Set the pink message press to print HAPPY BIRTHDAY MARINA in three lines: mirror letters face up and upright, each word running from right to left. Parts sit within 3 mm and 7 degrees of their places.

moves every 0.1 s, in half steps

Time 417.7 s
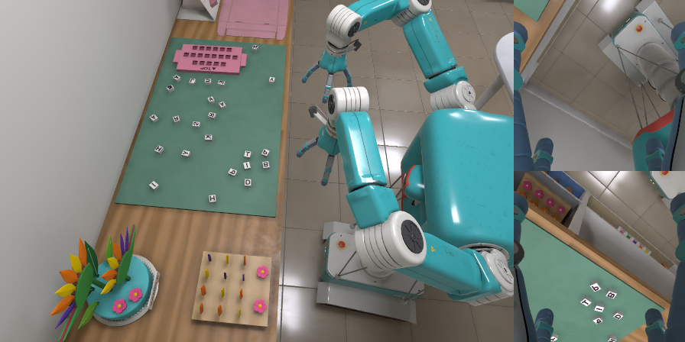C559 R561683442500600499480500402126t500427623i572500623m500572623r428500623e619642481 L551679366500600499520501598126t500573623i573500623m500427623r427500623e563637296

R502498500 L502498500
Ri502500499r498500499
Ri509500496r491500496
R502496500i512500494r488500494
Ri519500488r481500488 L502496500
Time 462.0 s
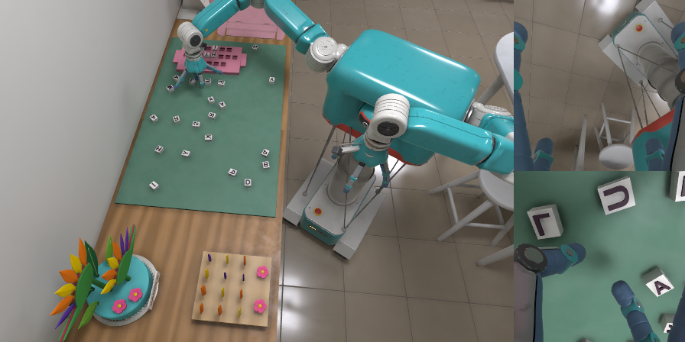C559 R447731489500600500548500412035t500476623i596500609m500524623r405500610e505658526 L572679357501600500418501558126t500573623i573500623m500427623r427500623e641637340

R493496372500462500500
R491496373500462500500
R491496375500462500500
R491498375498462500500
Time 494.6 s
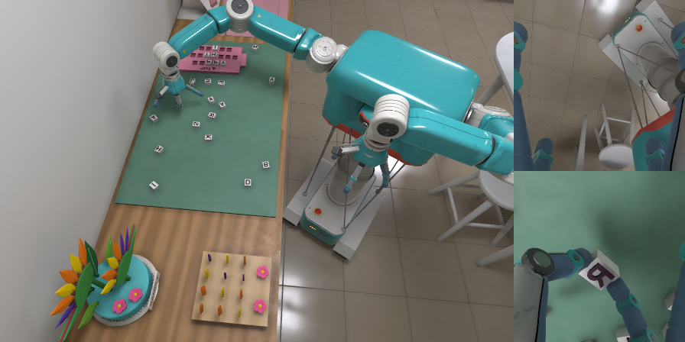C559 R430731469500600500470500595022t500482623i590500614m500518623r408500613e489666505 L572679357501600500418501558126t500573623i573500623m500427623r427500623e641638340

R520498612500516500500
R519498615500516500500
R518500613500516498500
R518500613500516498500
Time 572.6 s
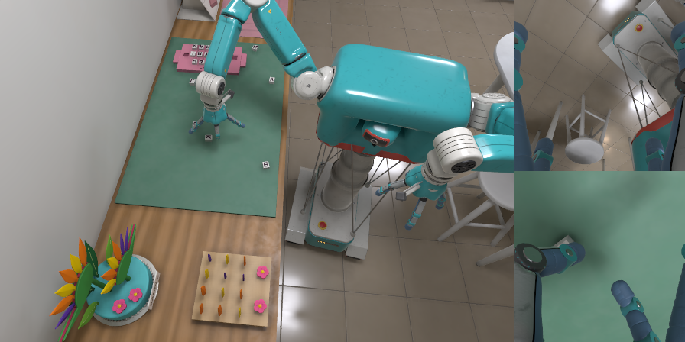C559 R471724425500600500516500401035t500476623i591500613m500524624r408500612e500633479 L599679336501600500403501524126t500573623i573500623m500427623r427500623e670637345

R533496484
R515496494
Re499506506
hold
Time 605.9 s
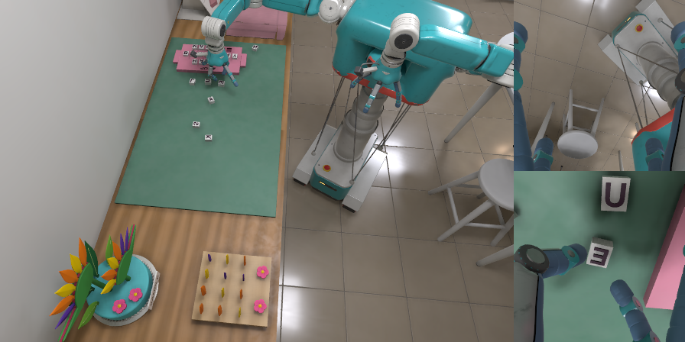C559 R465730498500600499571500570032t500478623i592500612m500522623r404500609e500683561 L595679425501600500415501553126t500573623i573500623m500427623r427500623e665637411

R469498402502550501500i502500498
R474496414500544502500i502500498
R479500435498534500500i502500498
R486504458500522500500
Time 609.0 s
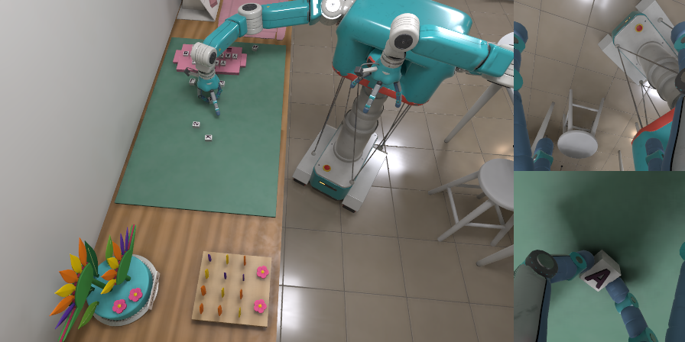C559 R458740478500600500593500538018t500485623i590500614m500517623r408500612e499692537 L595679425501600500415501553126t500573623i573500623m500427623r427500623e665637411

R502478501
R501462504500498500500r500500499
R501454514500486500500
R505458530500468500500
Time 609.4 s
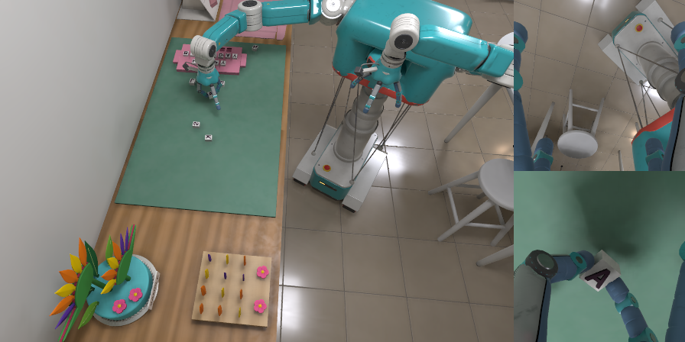C559 R459732480500600500589500545018t500485623i590500614m500517623r411500615e499689538 L595679425501600500415501553126t500573623i573500623m500427623r427500623e665637411

R510474551500448500500
R514492569500432500500
R516498578500422500500
R517498582500418500500
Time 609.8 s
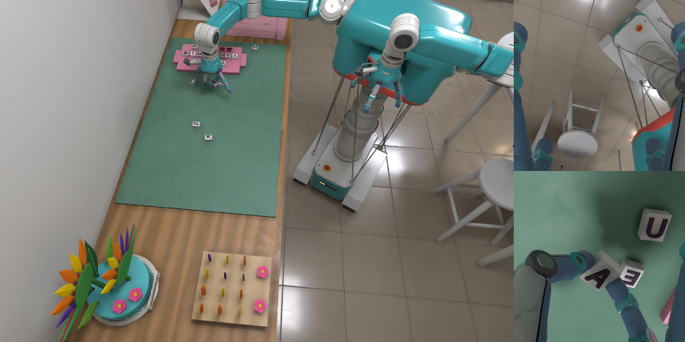C559 R462731494500600500556500583018t500485623i590500614m500517623r412500615e499685553 L595679425501600500415501553126t500573623i573500623m500427623r427500623e665637411

R518498584498416500500
R518498584498414500500
R518498584500414500500
R516498585500416500500
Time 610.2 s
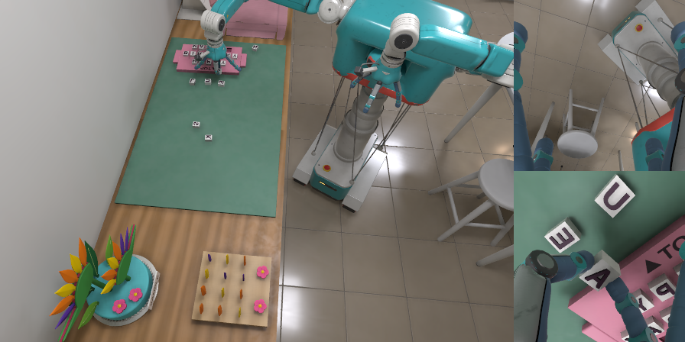C559 R465731512500600500495500600018t500485623i590500614m500517623r412500615e504676570 L595679425501600500415501553126t500573623i573500623m500427623r427500623e665637411

R516498585500416500500
R517498582500414500500
R517498582500414500500
R518498584498414500500e550416519
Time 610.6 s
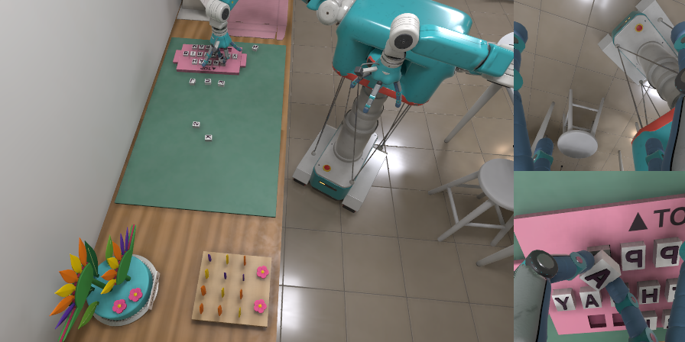C559 R469731529500600500437500578018t500485623i590500614m500517623r412500615e514657580 L595679425501600500415501553126t500573623i573500623m500427623r427500623e665637411

R518498584498414500500
R517498582500414500500
R516498576500420500500
R513500567500430500500
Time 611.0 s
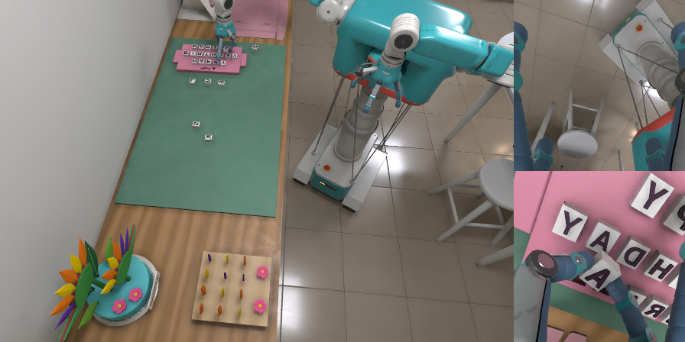C559 R472731546500600500404500529018t500485623i590500614m500517623r412500615e523645583 L595679425501600500415501553126t500573623i573500623m500427623r427500623e665637411

R510504551500446500500
R508508533500464500500
R504506518500480500500
hold
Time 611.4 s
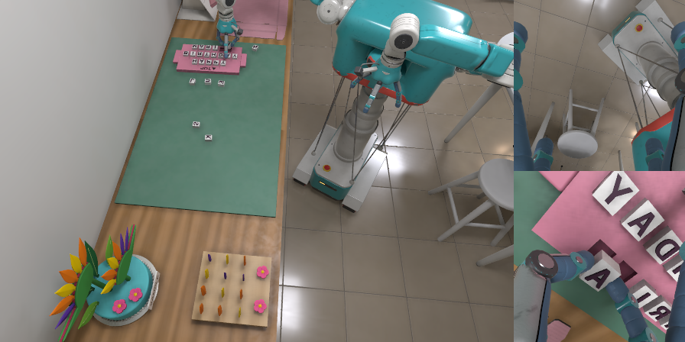C559 R474732553500600500400500505018t500485623i590500614m500517623r412500615e526642585 L595679425501600500415501553126t500573623i573500623m500427623r427500623e665637411

hold
hold
R502504500
R504510499500498500500
R504512499
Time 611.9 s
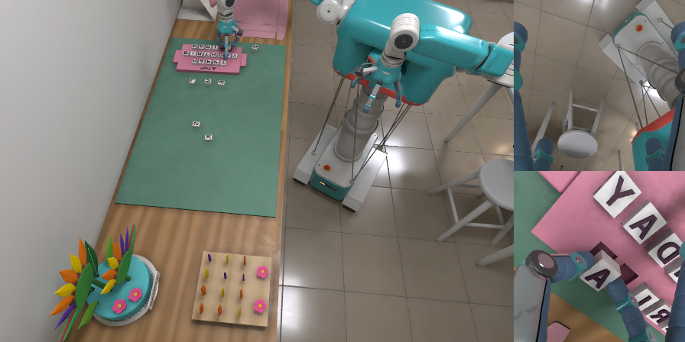C559 R474734552500600500400500505018t500485623i590500614m500517623r412500615e526643585 L595679425501600500415501553126t500573623i573500623m500427623r427500623e665637411

R502510501
R500508502
R500506500
R502504500
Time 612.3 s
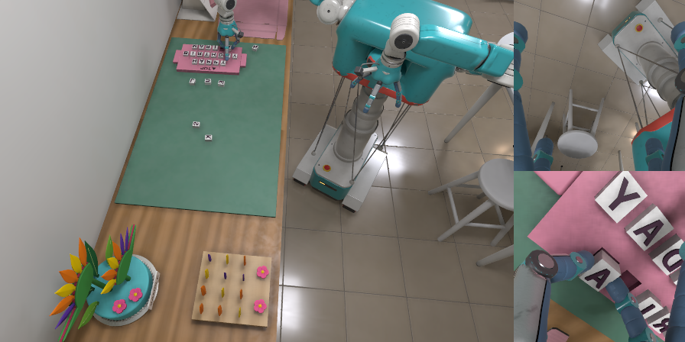C559 R474736552500600500400500505018t500485623i590500614m500517623r412500615e525644585 L595679425501600500415501553126t500573623i573500623m500427623r427500623e665637411

hold
R500498502
hold
Rt500502500i502500498r496500497
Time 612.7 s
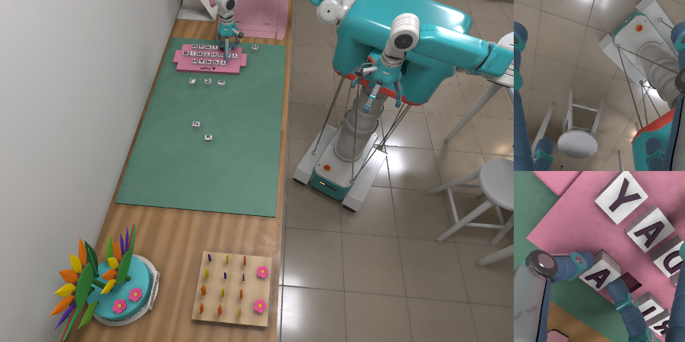C559 R474736552500600500400500505018t500485623i590500614m500517623r412500615e525644585 L595679425501600500415501553126t500573623i573500623m500427623r427500623e665637411

Rt500501500i501500499m500499500r499500499
Rt500499500i501500500m500501500r501500500
Rt500498500m500502500r501500501
Rt500497500m500503500
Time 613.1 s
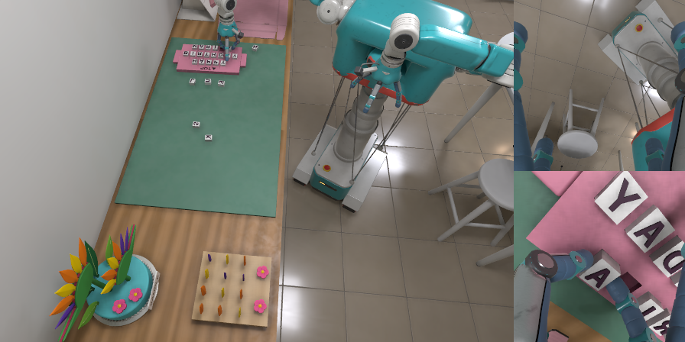C559 R474736552500600500400500505021t500484623i589500615m500518623r414500617e525644585 L595679425501600500415501553126t500573623i573500623m500427623r427500623e665637411

hold
Rt500497500i503500497r494500496
Ri505500496r495500496
R500494500t500497500i505500496m500502500r493500494
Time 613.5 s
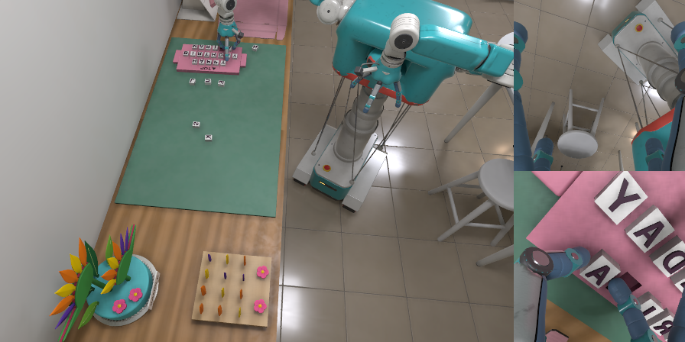C559 R474736552500600500400500505026t500480623i592500612m500520623r411500615e525644585 L595679425501600500415501553126t500573623i573500623m500427623r427500623e665637411

R500480502i504500497
R502468501500502500500t500497500i502500498m500503500r494500495
R509470502500514500500t500497500m500503500r494500495
R515480505500528500500
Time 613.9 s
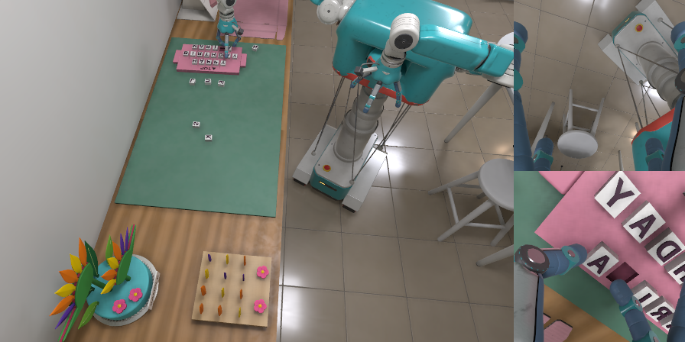C559 R475731552500600500400500509032t500477623i594500610m500522623r406500611e527642585 L595679425501600500415501553126t500573623i573500623m500427623r427500623e665637411

R526490506500548500500i502500498
R533496509500566500500i502500498r499500499
R539498509500576498500i502500498
R541498509500580498500
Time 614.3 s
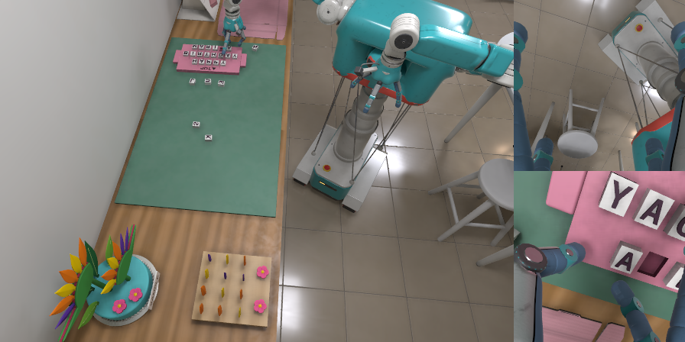C559 R481731554500600500414500551034t500476623i593500612m500524623r404500609e532636584 L595679425501600500415501553126t500573623i573500623m500427623r427500623e665637411

R541498509501582498500i502500498
R541498509502582500500i502500498
R542498511500580500500i502500498
R542496511500580500500i502500498e528476489
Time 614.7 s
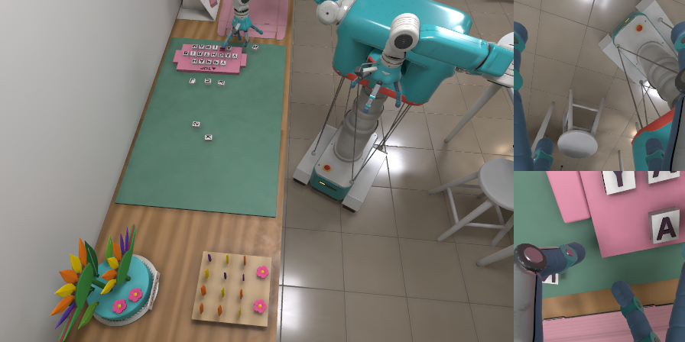C559 R490731555500600500458500591035t500476623i591500613m500524623r404500608e538629580 L595679425501600500415501553126t500573623i573500623m500427623r427500623e665637411

R541496509500582498500e528496522
R541498507500580498500e529518555
R539498507500574498500i504500497e529534571
R534498506501566498500e525544574
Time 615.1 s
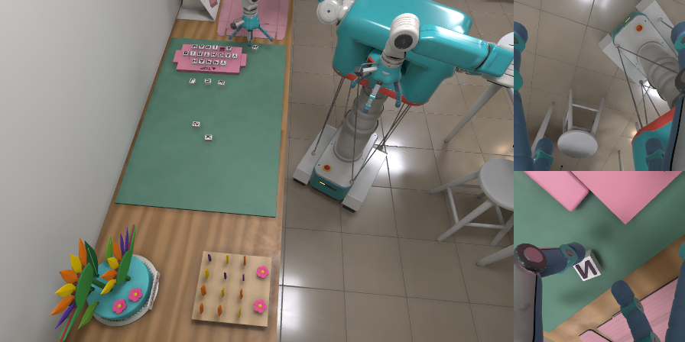C559 R499731557500600500515500599035t500476623i590500614m500524623r404500608e544631589 L595679425501600500415501553126t500573623i573500623m500427623r427500623e665638411

R526502504502552500500e516542558
R517506502500534500500i503500497e508530535
R508504500500518500500i503500497e504514516
Ri503500497
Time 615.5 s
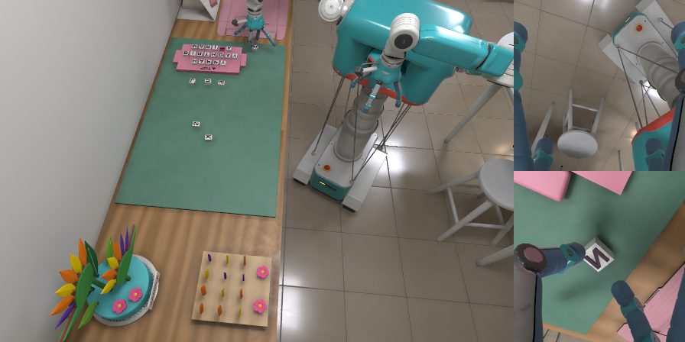C559 R503732558500600500542500591035t500476623i593500612m500524623r404500608e547637597 L595679425501600500415501553126t500573623i573500623m500427623r427500623e665638411

hold
hold
R504512501
R506528499
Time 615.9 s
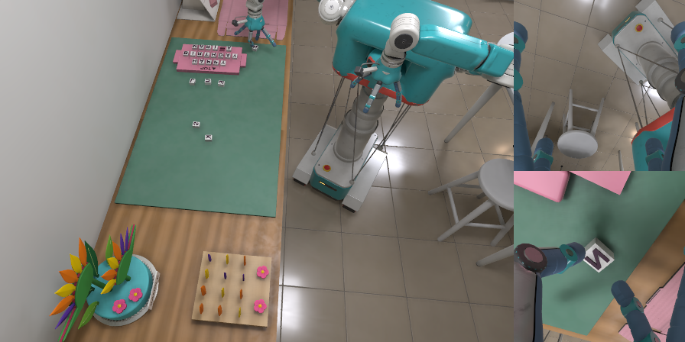C559 R503733558500600500542500591035t500476623i593500611m500524623r404500608e546637597 L595679425501600500415501553126t500573623i573500623m500427623r427500623e665638411

R504534499
R502528500t500505500m500495500
R502514501t500506500
Rt500506500m500494500
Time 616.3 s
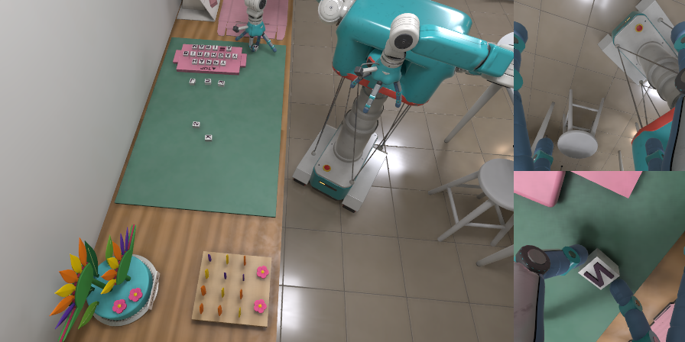C559 R503739558500600500542500591028t500480624i593500611m500521623r404500608e542638596 L595679425501600500415501553126t500573623i573500623m500427623r427500623e665638411

R500498502t500506500m500494500
Rt500505500m500494500
Rt500503498i502500498m500496498r502500501
Ri501500499m500496497r503500502
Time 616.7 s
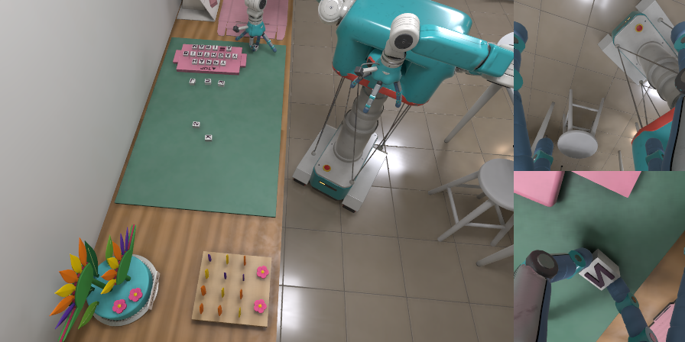C559 R503739558500600500542500591022t500483624i593500611m500518624r404500609e542638596 L595679425501600500415501553126t500573623i573500623m500427623r427500623e665638411

Rr504500504
Ri501500500
hold
hold
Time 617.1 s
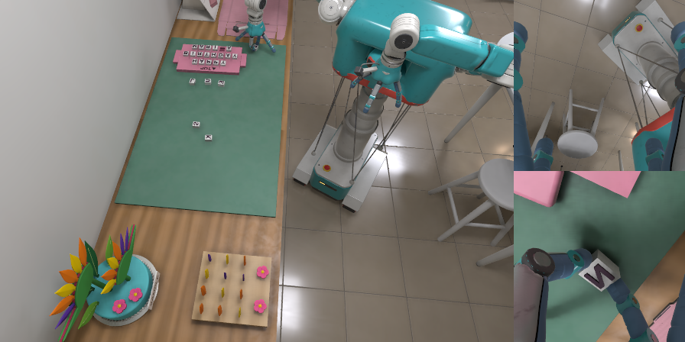C559 R503739558500600500542500591022t500483623i592500612m500518623r408500612e542638596 L595679425501600500415501553126t500573623i573500623m500427623r427500623e665638411

R500480500i499500501
R498462500500498500500i497500502
R483456498500494500500
R464462494500490500500i499500500
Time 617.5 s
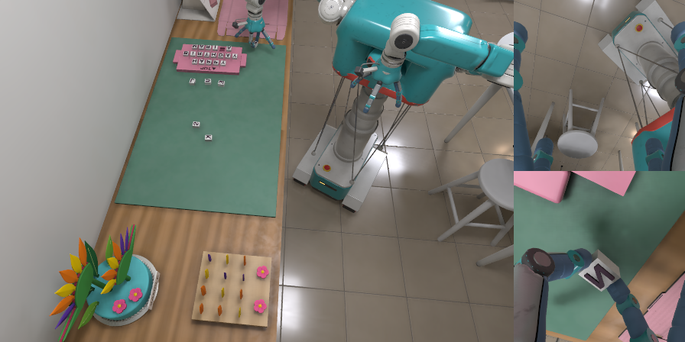C559 R502733557500600500540500591022t500483623i590500614m500518623r408500613e545638597 L595679425501600500415501553126t500573623i573500623m500427623r427500623e665638411

R439478492500484500500i499500500
R420492490500476500500
R409498488500472500500
R405498487500472500500
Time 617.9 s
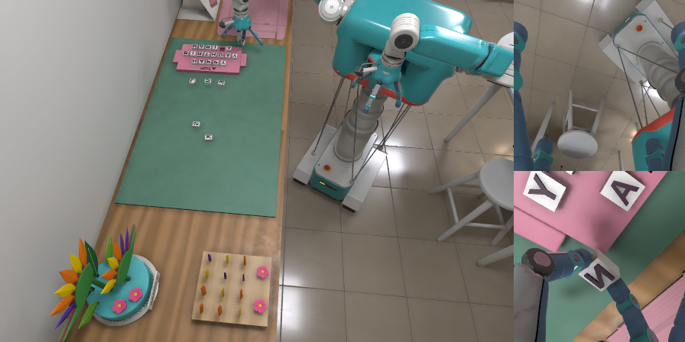C559 R486730555500600500525500597022t500483623i589500614m500518623r408500613e535643595 L595679425501600500415501553126t500573623i573500623m500427623r427500623e665638411

R409500488500474502500
R420502490500476502500
R440504491500482502500
R460506495498488500500
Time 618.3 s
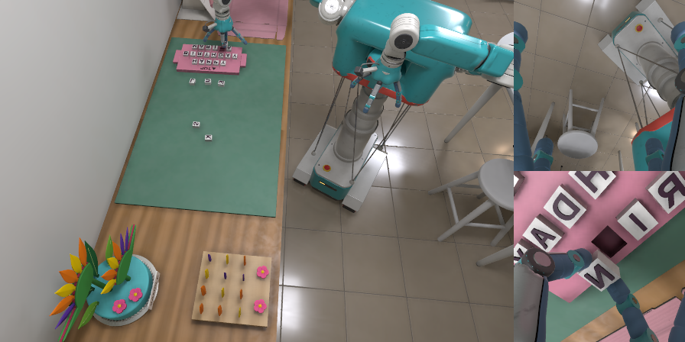C559 R469731553500600500508500600022t500483623i589500614m500518623r408500613e524651590 L595679425501600500415501553126t500573623i573500623m500427623r427500623e665638411

R481504498
R494500501500498502500
hold
hold
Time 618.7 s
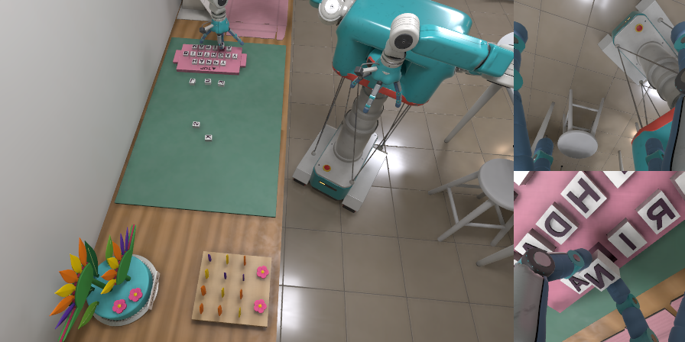C559 R466732553500600500505500600022t500483623i589500614m500518623r408500613e522652589 L595679425501600500415501553126t500573623i573500623m500427623r427500623e665638411

R502506501
R503512503500502500500
R503514503
R500512502
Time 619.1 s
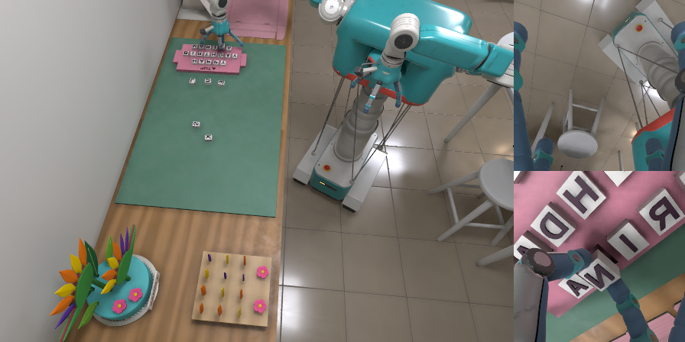C559 R466734553500600500506500600022t500483623i589500614m500518623r408500613e522652589 L595679425501600500415501553126t500573623i573500623m500427623r427500623e665638411

R500508500
R500506502
hold
hold
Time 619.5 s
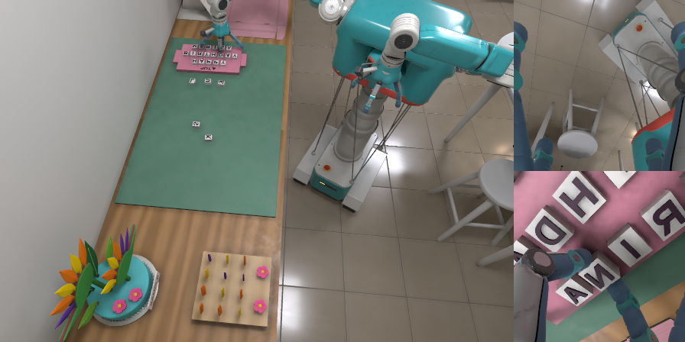C559 R466736553500600500506500600022t500483623i589500614m500518623r408500613e521653588 L595679425501600500415501553126t500573623i573500623m500427623r427500623e665638411

hold
Rt500501500m500498500
Rt500501500m500499500
Rt500498500m500501500
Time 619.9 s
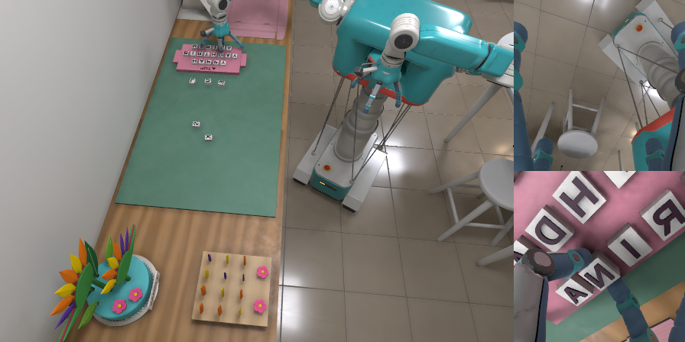C559 R466736553500600500506500600023t500482623i589500614m500518623r408500613e521653588 L595679425501600500415501553126t500573623i573500623m500427623r427500623e665638411

Rt500497500m500503500
hold
Rt500498500i501500499r499500499
Rt500498500i504500497r497500498
Ri506500496m500501500r496500497
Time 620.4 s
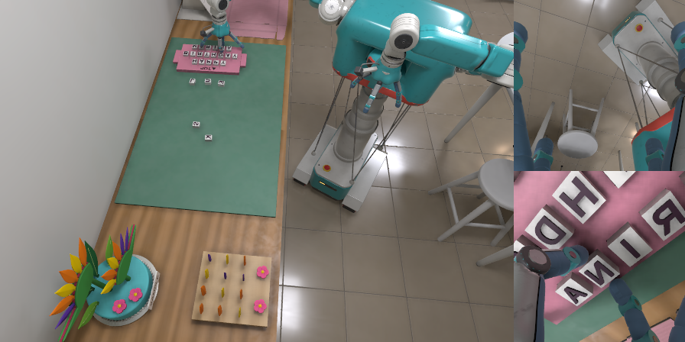C559 R466736553500600500506500600029t500479623i590500613m500521623r408500612e521653588 L595679425501600500415501553126t500573623i573500623m500427623r427500623e665638411

R500490500t500498500i506500496m500503500r497500497
R500474500t500498500r498500498
R495460495t500493500m500508500
R484458483t500486500i501500499m500514500
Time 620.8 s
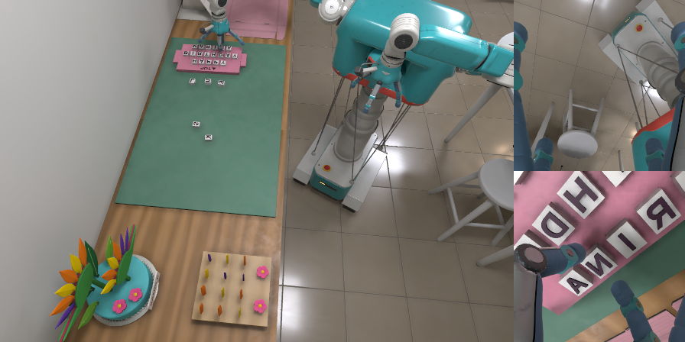C559 R466732553500600500506500600036t500475623i596500609m500525623r405500609e522652589 L595679425501600500415501553126t500573623i573500623m500427623r427500623e665638411

R468460468
R452460452
R441454440
R435446433
